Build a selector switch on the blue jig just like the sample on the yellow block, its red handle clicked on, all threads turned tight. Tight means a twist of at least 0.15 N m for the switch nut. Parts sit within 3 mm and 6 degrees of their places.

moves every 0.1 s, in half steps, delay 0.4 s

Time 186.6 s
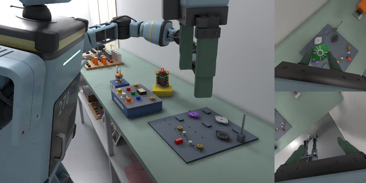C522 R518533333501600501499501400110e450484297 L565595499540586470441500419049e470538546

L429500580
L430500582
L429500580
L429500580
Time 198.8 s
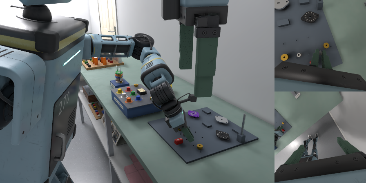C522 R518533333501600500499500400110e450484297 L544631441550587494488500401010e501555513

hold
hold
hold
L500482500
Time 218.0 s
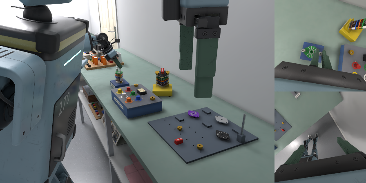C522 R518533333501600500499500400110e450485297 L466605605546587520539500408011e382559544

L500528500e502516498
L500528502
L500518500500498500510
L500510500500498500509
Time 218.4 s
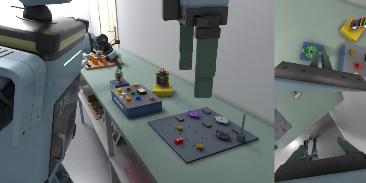C522 R518533333501600501499501400110e450485297 L466609605546587520539501408011e382560544

hold
hold
hold
hold
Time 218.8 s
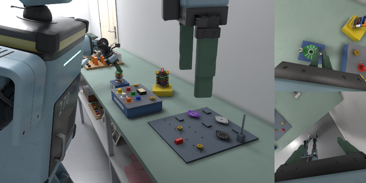C522 R518533333501600500499501400110e450485297 L466613605546587520540500408020e383562544

L491484496
L482468491
L475448488
L479432484500500498540e479486487
L512446465500500500540e491490496
L551470446500500500540e510492508
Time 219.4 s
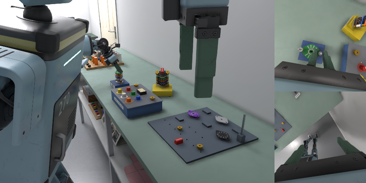C522 R518533333501600500499500400110e450484297 L465611604546587520540500408020e381560543

L574486436498502500540
L577498431498502500536
L580500428500500500500e531492523
L579500429e542494527
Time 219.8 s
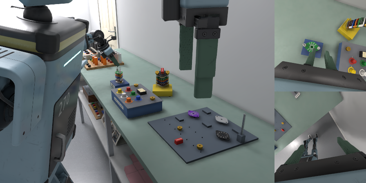C522 R518532333501600500499500400110e450484297 L465599598546586521540500408044e379558542

L577500429e548494528
L577502429
L579498431
L577500429
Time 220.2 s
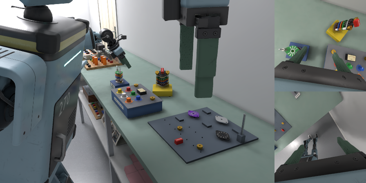C522 R518532333501600500499500400110e450484297 L482598583546587520540500408087e386555547

L577500429
L579500429e580492526
L579500429
L579498431
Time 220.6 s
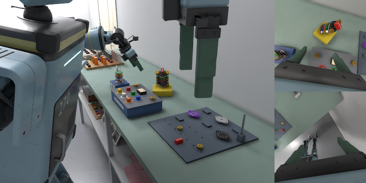C522 R518533333501600500499500400110e450485297 L499598567546587520540500408087e399552553

L577500431
L577500429
L577500429
L579498431
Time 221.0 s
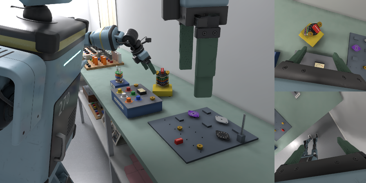C522 R518533333501600500499500400110e450484297 L516598551546587520540500408087e419549558

L577500429
L577500429
L579498429e603480465
L579498429e596480460
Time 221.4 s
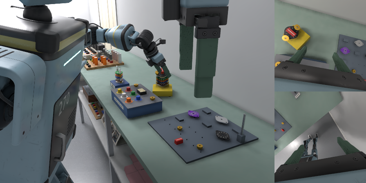C522 R518533333501600500499500400110e450484297 L533598535546587520540500408087e442545557

L577498429e593486453
L577500429e590490447
L577500431
L577498429
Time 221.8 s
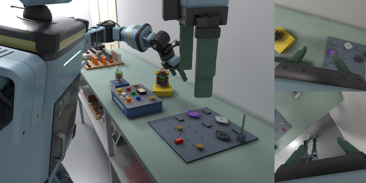C522 R518533333501600500499500400110e450484297 L551598519546587520540500408087e465541550

L577498429
L577504429
L571522434
L565544442
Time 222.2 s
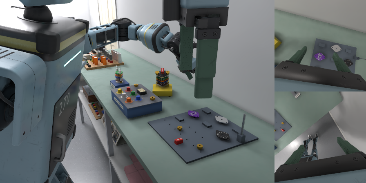C522 R518533333501600500499500400110e450485297 L568598503546587520540500408087e484540536

L544574462e536532443
L523592482
L508594497
L500588500
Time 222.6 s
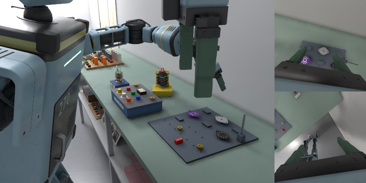C522 R518533333501600500499500400110e450485297 L584601488546587520540500408087e498543519

L500564502
L500542500
L498520500
hold
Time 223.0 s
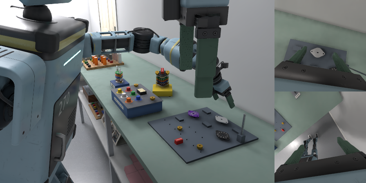C522 R518533333501600500499500400110e450484297 L589621484546587520540500408087e501552512

hold
hold
L500510502
L501520504
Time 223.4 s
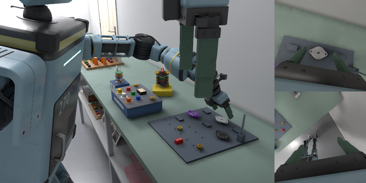C522 R518533333501600500499500400110e450484297 L589628484546586520539500408087e502555512

L498530502
L500532502
L500530502
L500522500
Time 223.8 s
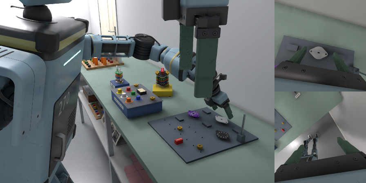C522 R518533333501600500499500400110e450484297 L588630484546587520540500408087e502557511

L500510500
hold
hold
L500500500500500500483
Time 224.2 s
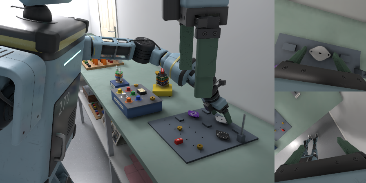C522 R518533333501600500499500400110e450484297 L588637485546587520539500408087e502560510

hold
hold
hold
L500494500
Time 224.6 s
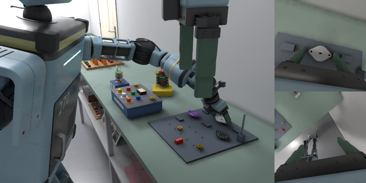C522 R518533333501600500499500400110e450484297 L588637485546586520539500408083e502560510

L500484500
L500472500
L500462500
L500462500
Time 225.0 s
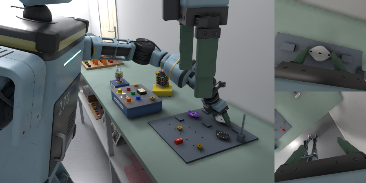C522 R518533333501600500499500400110e450484297 L588637485546586520539500408073e502560510

L498472500e501478506
L500482500
L500492500
hold
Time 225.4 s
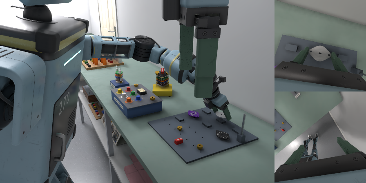C522 R518533333501600500499500400110e450484297 L588630485546586520539500408073e501556512

hold
hold
L500482500
L500462500
